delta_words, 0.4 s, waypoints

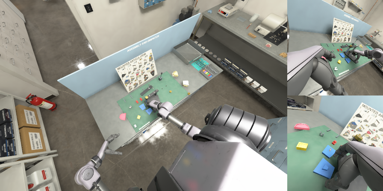R 72 908 261, -14 98 -11, -71 -2 70, 70, tips 15 4 124, 24 89 125, 5 89 125, -11 40 66, -27 38 59. L -165 718 -37, 82 55 16, 32 -21 -92, 96, tips 15 12 123, 26 -105 124, 5 -106 125, -16 -106 122, -40 -102 103. Base. Head -48 66. Camera 962, 0 91 41, 100 0 0

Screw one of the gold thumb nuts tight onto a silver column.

R down 26 near 2 open 1t500500500i500500500m500500500r500500499l500500500 L right 0i500500500m500500500 B500500500
